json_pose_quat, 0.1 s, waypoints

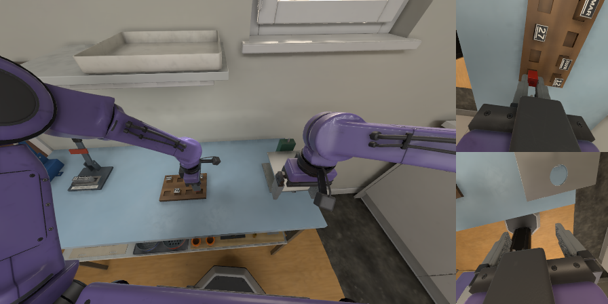R 342 -165 227, 0 0 -100, 8 -100 0, 94. L 442 149 64, 0 0 -100, 99 13 0, 19. Base. Camera 130 4 611, 68 4 -74, 6 -100 0
{"right": {"position": [0.342, -0.165, 0.227], "rotation": [0.000, -0.999, -0.041, 0.002], "gripper": 0.094}, "left": {"position": [0.442, 0.149, 0.064], "rotation": [0.001, 0.660, 0.751, 0.001], "gripper": 0.019}, "base": [0.000, 0.000, 0.000]}

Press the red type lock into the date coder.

{"right": {"position": [0.341, -0.165, 0.228]}, "left": {"position": [0.444, 0.200, 0.091], "rotation": [0.000, 0.662, 0.750, 0.001], "gripper": 0.000}}
